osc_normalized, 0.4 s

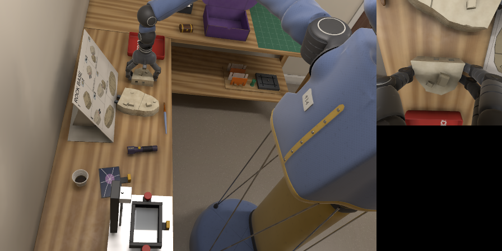R 618 -628 37, 0 -1 -100, 100 -8 0, 97, tips 0 -63 176, 15 58 178, -15 54 178. Base. Camera 722 578 1290, -20 -58 -79, -98 9 18

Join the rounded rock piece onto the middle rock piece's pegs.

[0.000, 0.000, 0.000, 0.000, 0.000, 0.000, -0.56, 0.000, -0.138, -0.001, 0.000, 0.135, -0.001, 0.000, 0.150, 0.003, 0.000, 0.000, 0.000]
